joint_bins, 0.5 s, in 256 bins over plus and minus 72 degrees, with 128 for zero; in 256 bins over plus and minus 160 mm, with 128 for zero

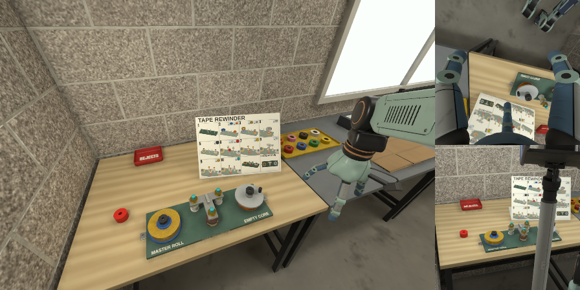R joints 23 -1 103 5 67 -115, 367 -149 211, 0 0 -100, 0 100 0, 142, tips 0 -82 147, 71 41 147, -71 41 147. Torso joints 185. Base. Camera 65 205 619, 81 -5 -58, -6 -100 0

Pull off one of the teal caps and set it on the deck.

123 127 130 127 127 134 225 128 138 128 120 123 128 136 123 128 128 128 128 128
